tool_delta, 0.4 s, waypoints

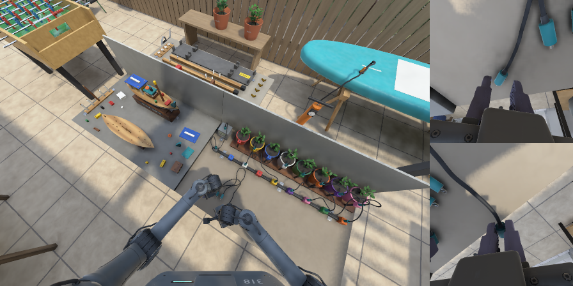R 20 891 -48, -18 98 -8, 42 0 -91, 13. L -67 911 78, -30 94 -13, 43 1 -90, 30. Base. Head 0 66. Camera 955, 0 91 41, 100 0 0

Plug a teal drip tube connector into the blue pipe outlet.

R500500500500500500487 L502501528508479521500 B500500500
